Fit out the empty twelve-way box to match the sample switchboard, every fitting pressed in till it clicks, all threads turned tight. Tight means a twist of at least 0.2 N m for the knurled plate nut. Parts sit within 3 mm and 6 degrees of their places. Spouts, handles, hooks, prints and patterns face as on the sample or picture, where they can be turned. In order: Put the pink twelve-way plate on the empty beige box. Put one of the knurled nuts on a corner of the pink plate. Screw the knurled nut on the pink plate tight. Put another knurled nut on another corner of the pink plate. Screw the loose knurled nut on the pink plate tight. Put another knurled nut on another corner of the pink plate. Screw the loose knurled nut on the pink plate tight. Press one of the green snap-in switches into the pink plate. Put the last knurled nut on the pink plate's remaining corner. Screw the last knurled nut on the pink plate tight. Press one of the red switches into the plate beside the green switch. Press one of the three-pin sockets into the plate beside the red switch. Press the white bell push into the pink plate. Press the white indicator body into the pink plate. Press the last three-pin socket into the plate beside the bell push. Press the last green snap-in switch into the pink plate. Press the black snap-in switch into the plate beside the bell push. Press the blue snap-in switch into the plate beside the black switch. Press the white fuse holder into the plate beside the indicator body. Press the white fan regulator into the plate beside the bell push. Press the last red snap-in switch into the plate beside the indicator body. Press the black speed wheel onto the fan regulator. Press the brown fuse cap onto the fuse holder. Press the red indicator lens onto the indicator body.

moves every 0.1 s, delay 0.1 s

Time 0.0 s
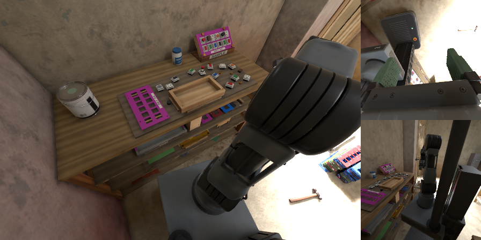C555 R589602337500600500596500527094e533535277

hold
B500500498
B500500493
B500500486
B500500478
B500500472
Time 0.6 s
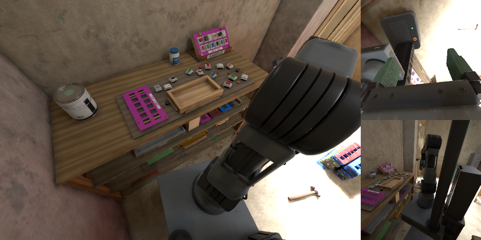C555 R589602337500600500596500527094e533535277

B500500466
B500500460
R501500500 B500500454
B500500448
B500500443
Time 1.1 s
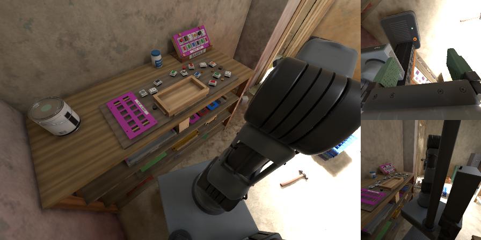C555 R589602337500600500596500527094e533535277

R500500499 B500500439
B500500434
B500500430
B500500426
B500500423
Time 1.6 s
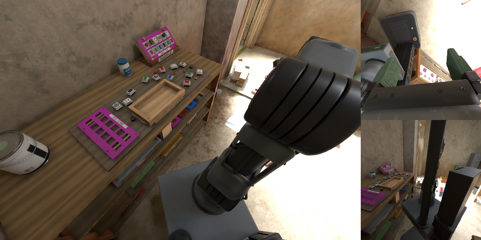C555 R589602337500600500596500527094e533535277

B500500421
B500500419
B500500417
B500500416
B500500415
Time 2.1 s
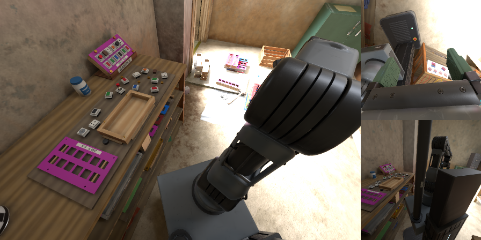C555 R589602337500600500596500527094e533535277

B500500415
B500500416
B500500419
B500500420
B500500423
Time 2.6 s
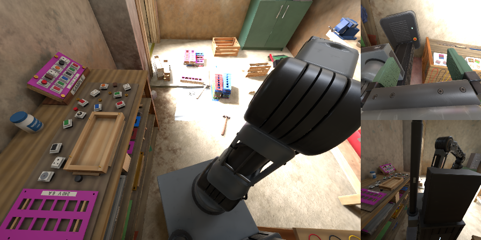C555 R589602337500600500596500527094e533535277

B500500425
B500500429
B500500433
B500500437
B500500442
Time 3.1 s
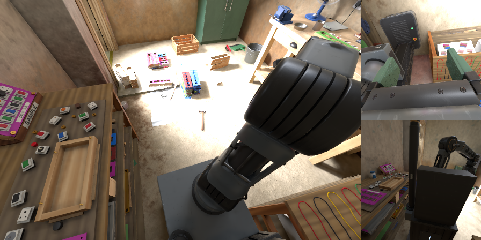C555 R589602337500600500596500527094e533535277

B500500448
B500500454
B500500460
B500500465
B500500471
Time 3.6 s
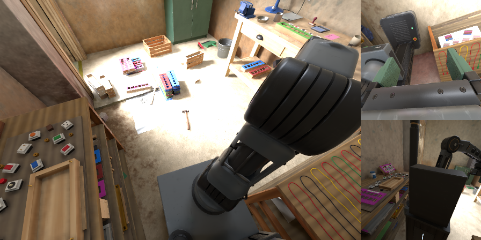C555 R589602337500600500596500527094e533535277

R500500501 B500500478
R499500501 B500500486
B500500492
B503500498
B513500500
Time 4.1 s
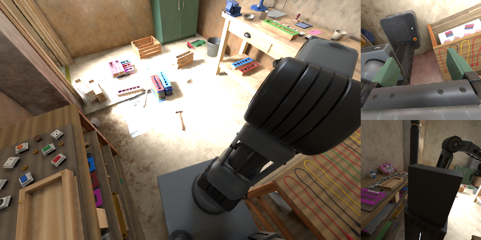C555 R589602337500600500596500527094e533535277

B528500501
B543500500
B552500500
B555500500
B552500500
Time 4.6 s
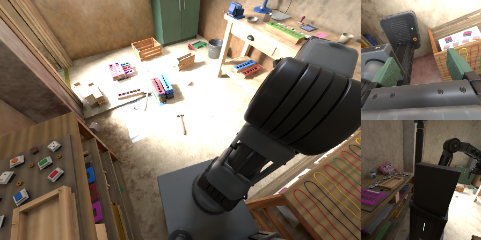C555 R589602337500600500596500527094e534535274

B545500499
B534500499
B519500500
B506500502
B501500506
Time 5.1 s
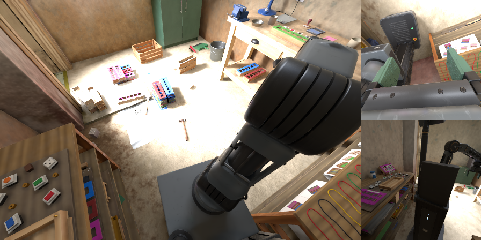C555 R589602337501600499596500527094e534535276

B502500512
B504500518
B506500524
B508500530
R499500501 B510500537
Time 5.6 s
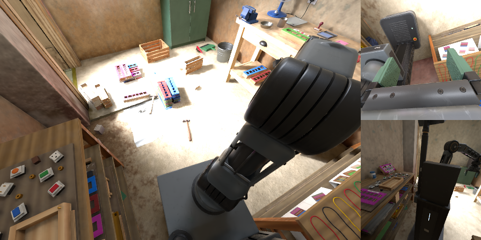C555 R589602337500600500596500527094e534535276

B511500542
B512501546
B514501551
B515501556
B516501560
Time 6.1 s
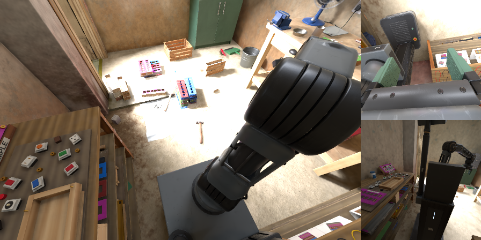C555 R589602337500600500596500527094e534535276

B517501564
B519501568
B520501572
B520501575
R499500500 B521502578
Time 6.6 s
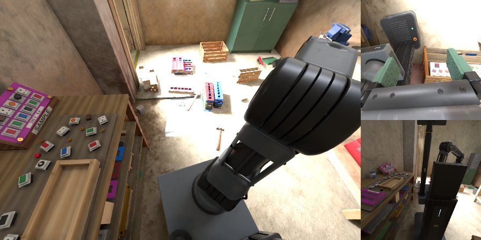C555 R589602337500600500596500527094e534535275

B522502581
B522502581
B522502581
B522502584
B523502585
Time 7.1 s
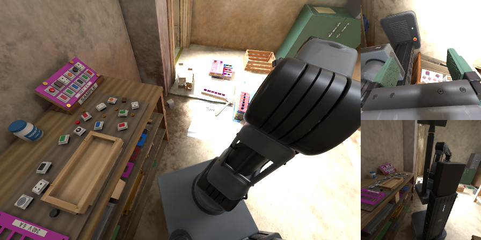C555 R589602337500600500596500527094e534535275

B523502584
B523502583
B522502583
B522502582
B522502580
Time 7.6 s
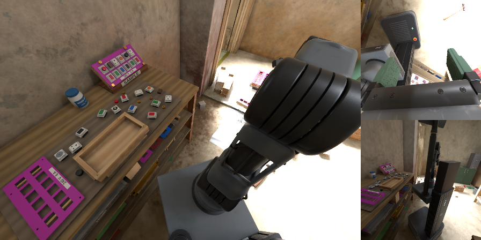C555 R589602337500600499596500527094e534535275

B521502578
B520502575
B519502572
B519502569
B518502566
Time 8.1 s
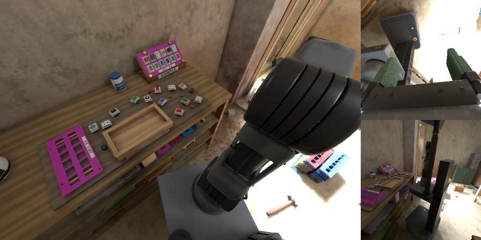C555 R589602337500600500596500527094e534535276

B517502561
B515502556
B514502552
B513502547
B511502543
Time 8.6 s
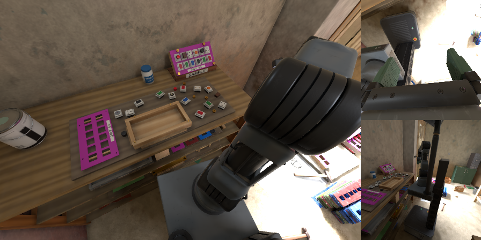C555 R589602337500600500596500527094e534535276

R501500500 B510501537
B508501532
B507501527
B505501521
B504501516
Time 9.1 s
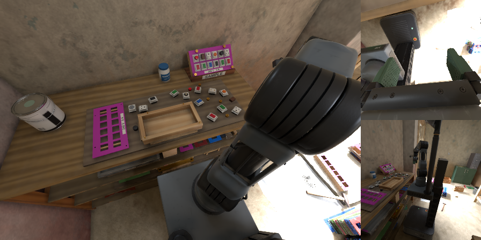C555 R589602337500600500596500527094e534535276

B502501509
hold
hold
hold
R500500500
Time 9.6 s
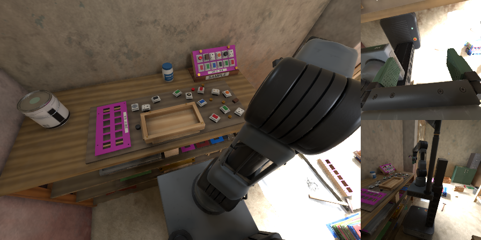C555 R589602337500600500596500527094e533535277

hold
hold
R492499500 B500500500
R482499501499500500460
R466499501498500499460
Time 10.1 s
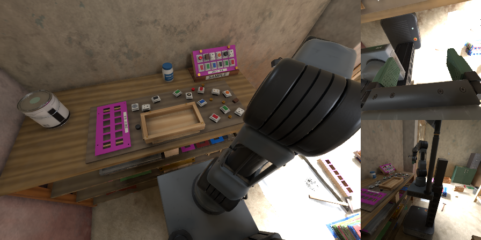C555 R587602337500600499596500527094e533535276

R452499502497500499460
R441499502497500499500
R436499502497500500460
R435499502496500500460
R435500502496500500500
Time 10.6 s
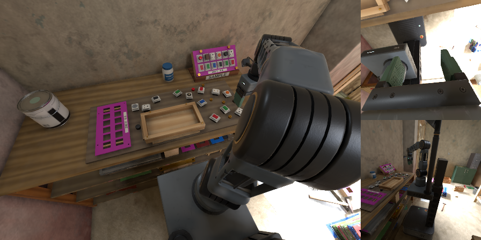C555 R558602339503600494596499527068e526534267

R434500502497500500500
R434500501497500500500
R435500501496500500500
R435501502496500500500
R434504503496500500500
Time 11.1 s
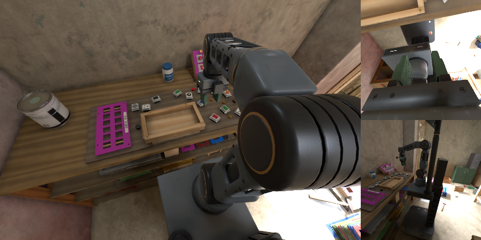C555 R523602341505599487596499527042e527534264

R434508502496500500500
R434518502497500500500
R434527502497500500500
R434535502496500500500
R434540503496500500500
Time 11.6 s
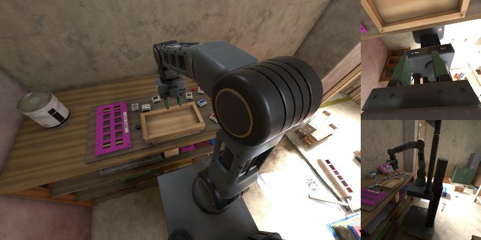C555 R488611343507598481596499528042e522535279

R434543502497501500500
R435545502497501500500
R435545502497500500500
R434543502497500500500
R434540502497500500500
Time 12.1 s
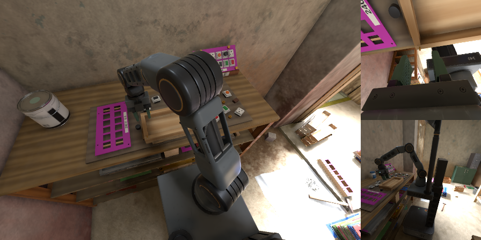C555 R452634344508596475596499527042e501545300

R435537502497500500500
R435532502496500500500
R436528502496500500500
R444523502497500500500
R455517502
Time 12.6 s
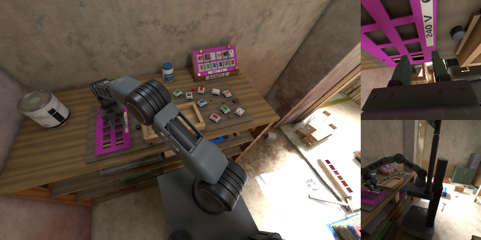C555 R418651346510594468596499528042e476571312

R472512501
R487509501499500501500
R495505501
hold
hold
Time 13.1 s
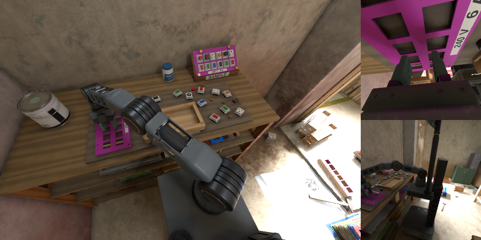C555 R407656347510594466596500528042e467588314

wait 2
R501501501
R502503502
R502507503
R501510503
R501511502
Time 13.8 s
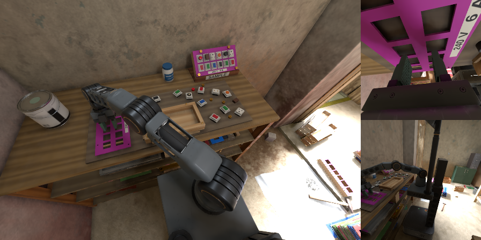C555 R407657348509594466596500528042e467589314

R501511501
R500508500
R500505500500501500460
R500502500500500500460
R500500500500500500460
